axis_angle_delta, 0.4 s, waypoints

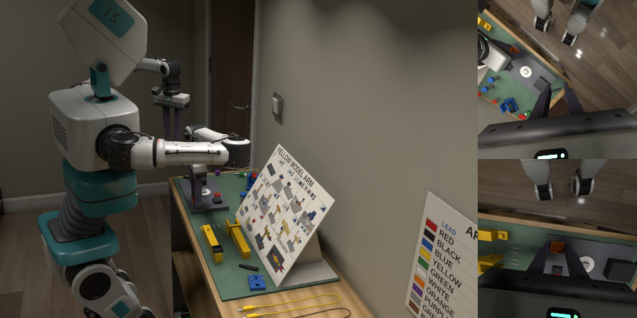R 359 -71 851, 0 0 -100, 26 96 0, 40. L 369 137 1027, 0 0 -100, -56 83 0, 32. Base. Camera -361 -1463 1706, 50 77 -40, 85 -53 3

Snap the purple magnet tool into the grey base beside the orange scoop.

right position: 0.0 -1.0 3.3; rotation: 0.00 -0.01 -1.00 2.0
left position: 3.3 0.1 -2.0; rotation: 0.65 -0.36 0.67 6.3; gripper: 3.8
base: 0.0 0.0 0.0
